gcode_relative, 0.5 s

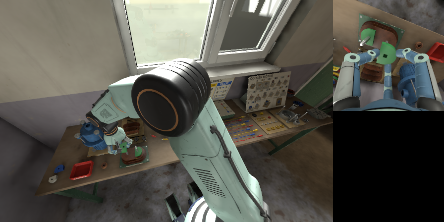R 410 270 865, 0 -1 -100, 41 91 -1, 37, tips 0 -30 146, 23 13 146, -20 10 145. Base. Head -26 46. Camera 51 175 1427, 63 -30 -72, -44 -90 0

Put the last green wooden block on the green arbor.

G91 G1 X0.0 Y0.2 Z-16.7 A-0.1 B0.1 C0.8 S22.2
